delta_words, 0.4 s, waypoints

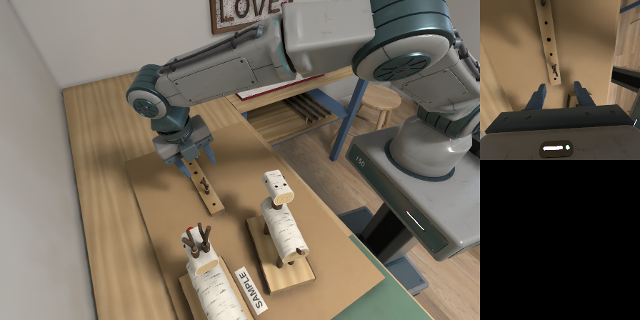R -95 446 408, 22 97 14, 86 -26 44, 56. Camera 619, 0 72 69, 100 -1 0

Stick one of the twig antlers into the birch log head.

R left 11 down 44 away 10 tipnear 1 ccw 1 tipright 2
